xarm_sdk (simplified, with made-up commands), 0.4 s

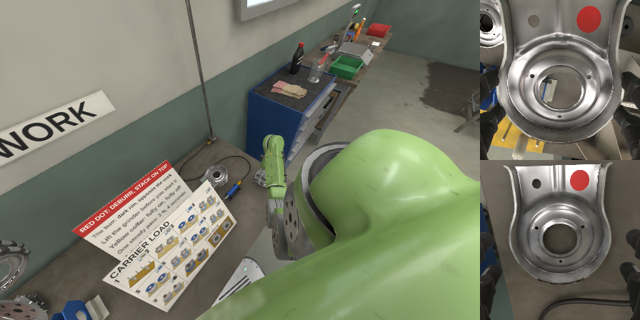R 418 -452 54, 0 0 -100, -29 96 0, 126, tips 19 -71 146, 18 71 146, -18 71 147, -18 -71 147. L 495 485 310, 0 0 -100, 49 -87 0, 110, tips 19 64 147, 18 -63 147, -18 -62 147, -18 63 147. Base. Camera 96 -41 847, 49 -35 -80, -57 -82 0
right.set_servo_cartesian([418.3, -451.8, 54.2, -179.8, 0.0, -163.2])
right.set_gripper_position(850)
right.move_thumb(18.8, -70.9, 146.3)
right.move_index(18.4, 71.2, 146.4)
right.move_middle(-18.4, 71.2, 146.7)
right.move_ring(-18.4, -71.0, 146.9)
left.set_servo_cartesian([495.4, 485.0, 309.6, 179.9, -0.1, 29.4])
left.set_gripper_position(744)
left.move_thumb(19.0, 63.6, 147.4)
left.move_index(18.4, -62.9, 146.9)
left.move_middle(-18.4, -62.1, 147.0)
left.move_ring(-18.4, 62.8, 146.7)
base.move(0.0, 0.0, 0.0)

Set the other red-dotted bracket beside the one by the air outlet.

right.set_servo_cartesian([418.0, -451.5, 54.5, -179.8, -0.1, -163.2])
right.move_index(18.4, 71.5, 146.1)
right.move_middle(-18.4, 70.6, 146.3)
right.move_ring(-18.4, -70.4, 147.0)
left.set_servo_cartesian([495.1, 485.9, 310.7, 179.9, -0.1, 29.4])
left.set_gripper_position(644)
left.move_thumb(18.5, 44.4, 149.2)
left.move_index(18.4, -32.0, 148.6)
left.move_middle(-18.4, -31.4, 148.6)
left.move_ring(-18.4, 31.0, 148.4)
base.move(-30.4, -41.7, -0.1)
